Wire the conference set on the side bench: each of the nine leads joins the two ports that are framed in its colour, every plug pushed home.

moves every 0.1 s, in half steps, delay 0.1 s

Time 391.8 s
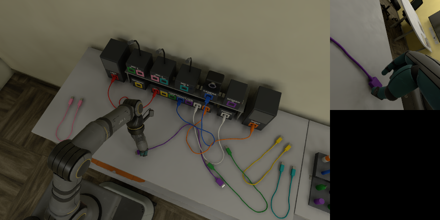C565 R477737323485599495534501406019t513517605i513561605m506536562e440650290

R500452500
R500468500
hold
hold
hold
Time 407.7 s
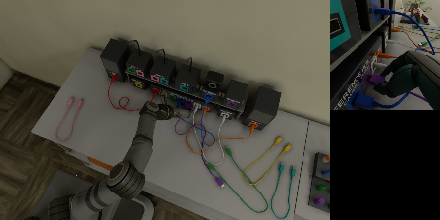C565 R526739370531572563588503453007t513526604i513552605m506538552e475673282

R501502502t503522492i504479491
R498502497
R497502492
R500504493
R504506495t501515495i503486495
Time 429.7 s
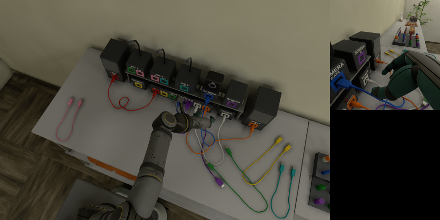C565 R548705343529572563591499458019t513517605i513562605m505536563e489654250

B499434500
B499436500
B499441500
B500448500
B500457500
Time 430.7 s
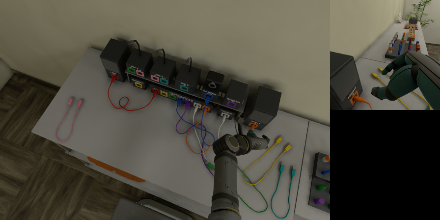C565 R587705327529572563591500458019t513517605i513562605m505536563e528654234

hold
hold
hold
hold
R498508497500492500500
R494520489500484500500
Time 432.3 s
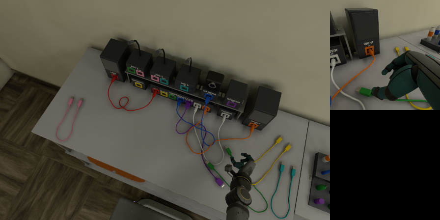C565 R573733311473572564592500539019t513517605i513562605m505536563e530661209

R486510485498482501500
hold
hold
hold
hold
hold
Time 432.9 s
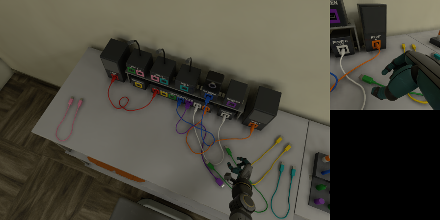C565 R571734309467572561589501546019t513517605i513562605m505536563e529660210

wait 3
R499508516500506500500t500501500i500499500
R499518533500510500500t500506499i500495499m500500499
R499532553500516500500t500503500i500497500m500501500
R500540560500520500500t500503500i500497500
R499544548500516500500t501507499i501493499m500500499e565594494
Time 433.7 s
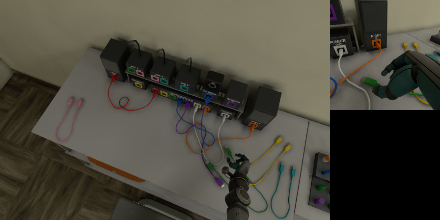C565 R571739316473572564592501538015t513521604i513559605m505537562e538669210

R500540530500510500500t500501500i500498500m499500500e546578495
R500530513t500499500i500501500e526552495
R501520504m500500501e513528498
Re506512498
hold
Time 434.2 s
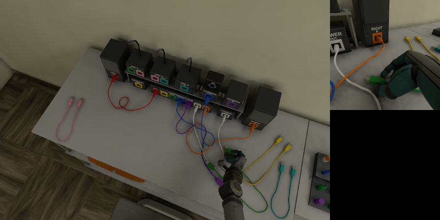C565 R571745320475572565594501534013t513521604i513557605m505537563e544680209

hold
Ri499500500
Rt499502500i499499500
Rt499504500i499496500
hold
Rt500504500i500496500
Rt500504500i500495500
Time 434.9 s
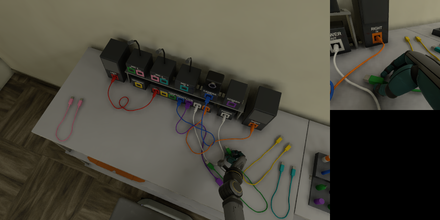C565 R571745320476572565594501534008t513525604i513555605m505537563e544680209

hold
Rt500504500i501495500
Rt500504500i501494500
R498502501500500500500t500502499i501496499
Rt500507498i501492497m500500498
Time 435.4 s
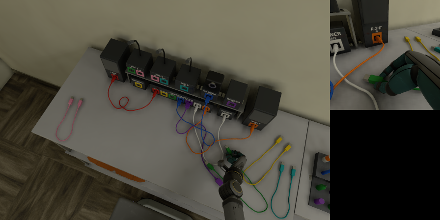C565 R571745320476572565594501534004t513528605i513551606m505537563e544680209

Rt501512496i502487495m500500497
Rt501513495
Rt501514495i502487495m500500497
Rt500511496i501489496m500500497
Rt500507499i501493498
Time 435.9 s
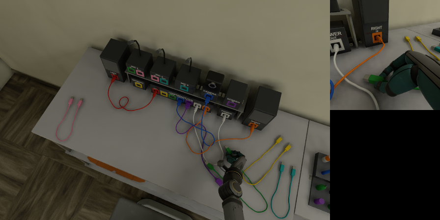C565 R571745320476572565594501534002t514528604i514550605m505537559e544681209

Rt500505499i501494499m500500497
Rt500507498i501493498
Rt500509497i501491497m500500497
Rt500512496i501488495
R500494500t501517494i502484493m500500498
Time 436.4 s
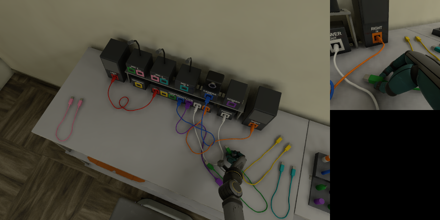C565 R571745320476572565594501534003t513528604i513550605m505537555e544681209

R503486498t501519493i503482493m500501498
R505472494500502500500t502516494i503485494
R508464491500506500500t501510497i502491497
R517470492500514500500t501508497i501492497
R525480494500522500500
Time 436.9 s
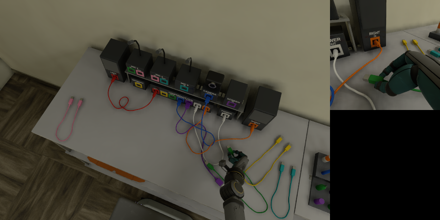C565 R573740318478572566595501531003t513528604i514550605m505538553e541675209

R531488495500526500500
R531490495499528498500t501508498
R534492495499530498500
R535492497500534497500
R538494497502536499500
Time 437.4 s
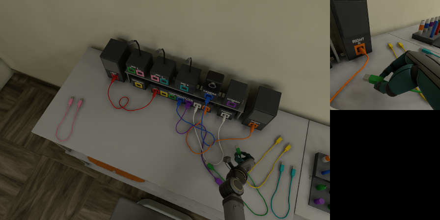C565 R581738317494572569600500509003t513528604i513550605m505538553e542676209

R538494497500536500500
R540494497500536500500
R539496499499536498500
R536496498499536498500
R536496498499536498500
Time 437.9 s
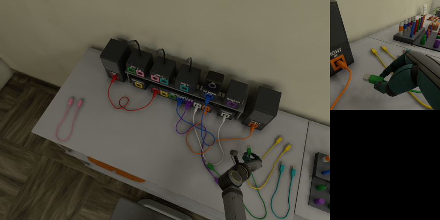C565 R590737316513572568598500481003t513528604i513550605m505538553e545677215

R536498498500536500500
R533500498500536500500
R532502499500538500500
R532502499499538498500
R533504501499536498500e513518545
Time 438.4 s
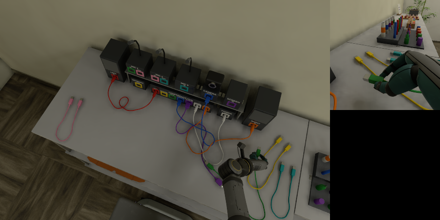C565 R598736315532572562589500454003t513528604i513550605m505538553e548678224

R532504499499536498500
R532504499500536500500
R531502502500536500500
R531504502499534498500
R528506501499534498500
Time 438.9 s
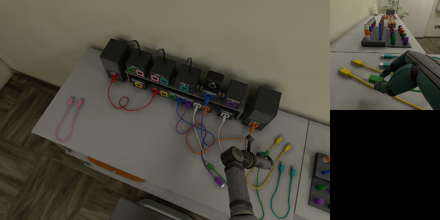C565 R606737315548572550573499431003t513528604i513550605m505538553e550682235

R528506501500534497500
R527506500500532500500
R524512499500526500500
R517518500500520500500
R510526500
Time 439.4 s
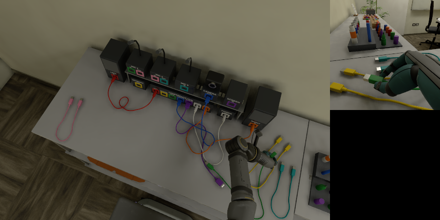C565 R612740315558572538555499417003t513528604i513550605m505538553e551687244

R504528499e501508514
R500526500e498498514
R500518500t501507498i500494498e497494512
Rt500502499i500498499
R500504500500500500500t500499500i500501500
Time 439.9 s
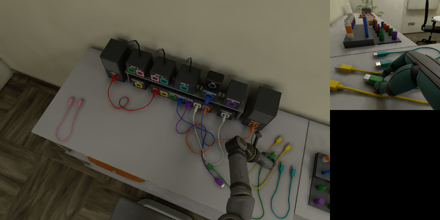C565 R612745315559571537554499416004t513528604i513550605m506538553e551688247

Rt500498500i500501500
Rt500498500i500502500
Rt500497500i500502500
Rt500494500i500506500m500500501
Rt500492500i500506500m500501503
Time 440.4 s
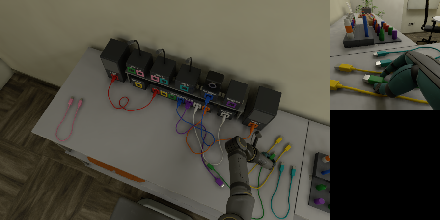C565 R613745314560571537554499416009t513524604i513554605m506538553e551688247

Rt499493500m500500504
Rt499494500m500500505
Ri500501500m500500505
Rm500499504
Rt499499500m500500502
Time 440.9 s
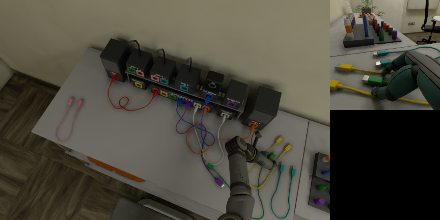C565 R613745314560571537554499416019t513517604i513559605m506537560e551688247

Rt499500500m500500501
R500498500t499498500i500503500m500500501
R500488500
R500474500
R500458503t500501500m500499501
R500448503
R500448503
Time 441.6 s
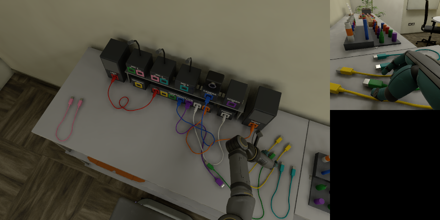C565 R612740315559571537554499416021t512516604i513562605m506537562e550685246

R500454500
R500470500
hold
hold
hold
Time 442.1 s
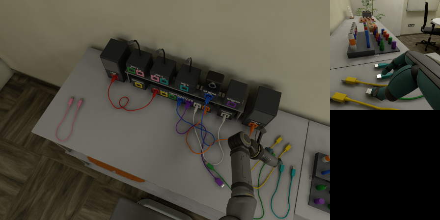C565 R612733315559572537554499416020t513517604i513562605m506537562e549682245

R508502504500496500500
R518504507500490500500
R527508510500482500500
R531508512500476500500
R530508513500476500500
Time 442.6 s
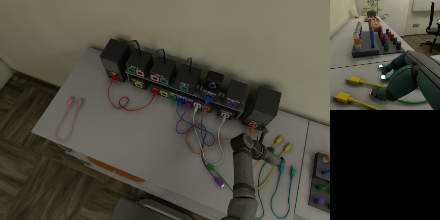C565 R616734316556572542561499421020t513517604i513562605m506537562e550683244

R526506511500482500500
R515504506500490500500
hold
hold
hold
hold
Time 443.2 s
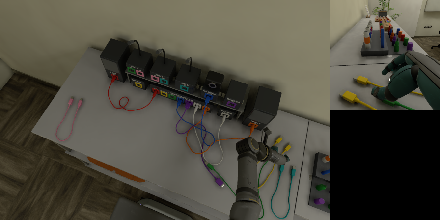C565 R619735318552572546568499426020t513517604i513562605m506537562e550684243

R515506506500502500500t500502500i500498500
R534516515500506500500t500503500i500497500
R554528525500510500500t501508499i501493499m500500498
R560534530500512500500t500501500i500499500m500500501
R548540524500510500500t500505499i500495499m499500500
R528538514t499498501i499502501m500500501
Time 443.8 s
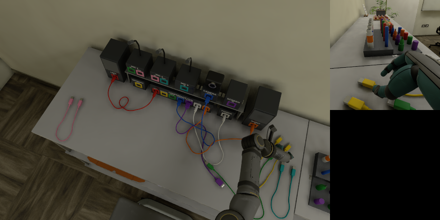C565 R629740322554572543563499422013t513521604i514557605m506536562e550693254

R514530505
R506520501500502497500t500497501
Rt500499500i500501500
hold
hold
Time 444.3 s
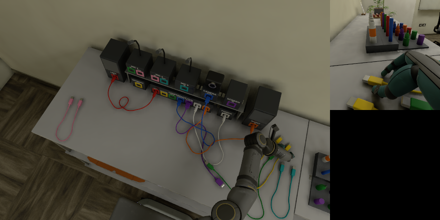C565 R631745323556571542561499421015t514520605i513559606m506536562e550697257

Rt499503500i500496500
Rt499505500i500494500
Ri500494500
Rt499505500i500494500
Rt499504500i501494500
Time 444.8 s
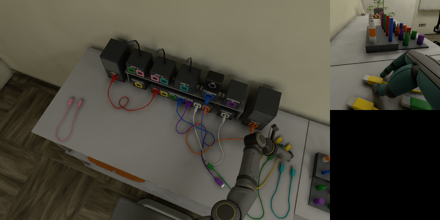C565 R631745323556571542561498421008t514524605i513553606m506536562e550697257

Rt499505500i501493500
Rt499505500i501493500
Rt499503499i500496499
Rt499508497i501491496m500500499
Rt500513495i502487494m500500497
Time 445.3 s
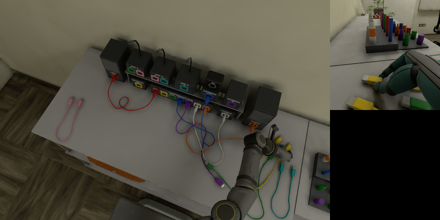C565 R631745323556571542561498421004t514526605i513549606m506536562e550697257

Rt500515495i502487494
Rt500515495i502487495m500500497
Rt499510497i501491497m500500497
Rt499507498i501494498
Rt499508498i501493498m500500497
Rt499509497i501491497
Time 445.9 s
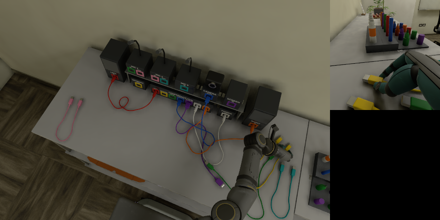C565 R631745323556571542561498421004t514526604i513548606m506537556e550697257

R500498500t500512496i502488496m500500497
R500490500t500518494i503482493
R498476501m500501498
R494454499t500511497i501489496
R486436495501498502500t502511497m500501499
R462428483501492502500t505511497
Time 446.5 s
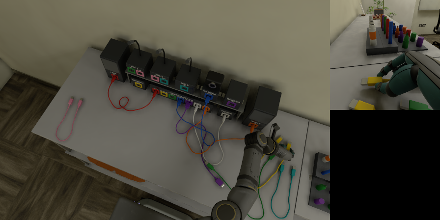C565 R631740323556571542561499421003t511527604i517548606m506538553e550693255

R436428468500486500500e497418422
R413434457500482500500t504513496i501488495
R403438453500482500500t503515495i502486494
R399442451498482501500t502517494i502484493
R397442452498480501500t502520493i503482492
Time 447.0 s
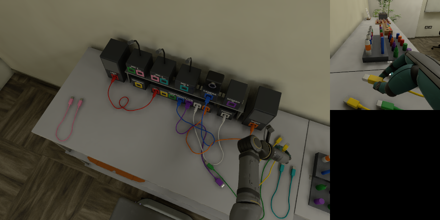C565 R615725316551571549570499428004t515527605i514548605m506538553e547675236

R397442452498480501500t502522491i504480491
R398442454501480502500t502524491i505478490
R398444454501480502500i504478490e442452416
R396446458500480500500e444466417
R394456474498482501500t501522491e453478437
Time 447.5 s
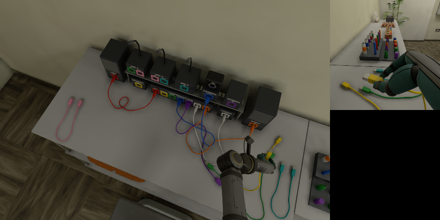C565 R591712305543571556580499440002t515528604i513549606m506538553e535662216

R390470497498484501500e467484462
R388484521500484503500e481486492
R385494536501484502500e491486512
R382498543500484500500e496484528
R381500544500484500500e496482538
